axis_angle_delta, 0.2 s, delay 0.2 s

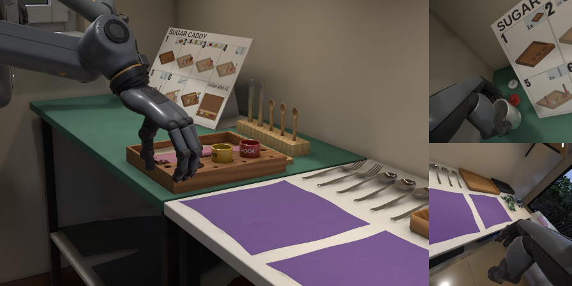R 412 -489 956, 0 -1 -100, 76 -65 1, 55, tips 16 11 124, 27 82 125, 6 83 125, -16 83 121. L 417 670 946, -4 -5 -100, -65 -76 6, 42, tips 17 -16 123, 26 -74 124, 6 -75 124, -14 -42 57. Base. Camera 294 -1378 1264, 20 94 -29, 98 -21 2

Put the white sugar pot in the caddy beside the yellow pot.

right position: 0.0 0.0 0.0; gripper: 5.6; thumb: 0.0 0.0 0.0; index: 0.0 0.0 0.0; middle: 0.0 0.0 0.0; ring: 0.0 0.0 0.0
left position: 0.7 -8.8 -0.3; rotation: -0.44 0.45 -0.78 5.3; gripper: 2.7; thumb: 0.2 -2.2 -0.4; index: -0.1 1.0 -0.2; middle: 0.0 1.1 -0.3; ring: 0.0 0.0 0.0
base: 0.0 0.0 0.0
